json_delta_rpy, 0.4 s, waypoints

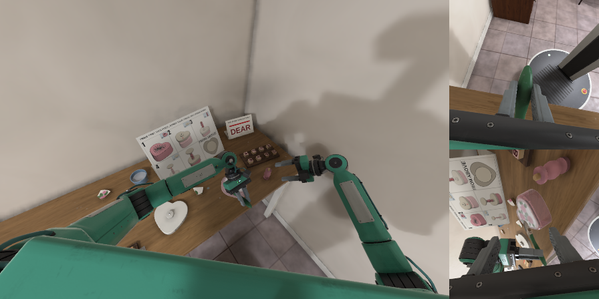R 568 -197 179, 14 82 -56, -29 -51 -81, 75. L 444 -46 105, -50 -46 -73, -68 74 0, 21. Base. Camera 134 8 780, 67 8 -74, 12 -99 0

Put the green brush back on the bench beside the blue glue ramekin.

{"right": {"position": {"x": -0.1, "y": 0.3, "z": 0.1}}, "left": {"position": {"x": -2.2, "y": -0.1, "z": 27.7}, "rotation": {"roll": 0.1, "pitch": 0.1, "yaw": 0.7}, "grip": 0.00}, "base": {"forward": 0.5, "left": -0.1, "turn_left": 0.0}}
